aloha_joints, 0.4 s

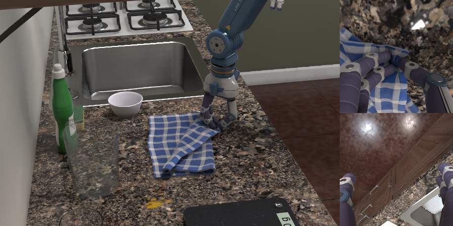R joints 130 0 66 0 -63 -90, 659 -225 207, 0 0 -100, 0 100 0, 126, tips 0 -75 146, 12 74 147, -12 74 147. L joints 121 14 90 -13 -26 0, 578 307 18, 6 0 -100, -100 0 -6, 6, tips 0 10 146, 12 -17 147, -12 -9 147. Torso joints 831. Camera -115 1414 733, 54 -70 -46, -80 -60 -3
[2.112, 0.237, 1.571, -0.233, -0.462, -0.008, 0.05, 0.000, 0.010, 0.146, 0.012, -0.017, 0.147, -0.012, -0.009, 0.147, 2.266, -0.001, 1.156, -0.002, -1.091, -1.568, 1.00, 0.000, -0.075, 0.146, 0.012, 0.074, 0.147, -0.012, 0.074, 0.147, 0.831]

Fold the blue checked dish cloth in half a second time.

[2.099, 0.238, 1.559, -0.223, -0.464, -0.018, 0.00, 0.000, -0.014, 0.133, 0.012, 0.000, 0.140, -0.012, 0.009, 0.139, 2.260, -0.002, 1.147, -0.001, -1.097, -1.567, 1.00, 0.000, -0.075, 0.146, 0.012, 0.074, 0.147, -0.012, 0.074, 0.147, 0.831]
